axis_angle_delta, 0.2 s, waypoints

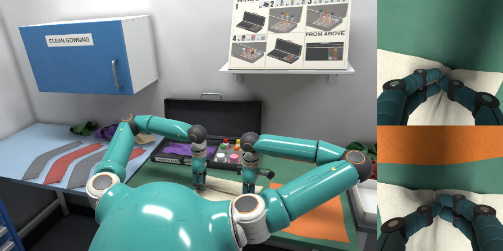R 357 -199 15, 2 0 -100, -100 1 -2, 0, tips 0 -6 143, 12 5 144, -12 5 145. L 382 -6 15, 0 -1 -100, 100 0 0, 0, tips 0 6 143, 12 -6 144, -12 -6 144. Base. Camera -465 -302 698, 85 33 -42, 33 -94 -8

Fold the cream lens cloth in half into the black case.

right position: 0.0 0.1 0.5; rotation: 0.10 0.99 -0.14 0.4; thumb: 0.0 1.5 -0.8; index: 0.0 -1.2 -0.6; middle: 0.0 -1.2 -0.6
left position: 0.0 -0.1 0.5; rotation: -0.98 0.16 -0.08 0.2; gripper: 0.1; thumb: 0.0 -1.4 -0.7; index: 0.0 1.2 -0.5; middle: 0.0 1.2 -0.6
base: 0.0 0.0 0.0
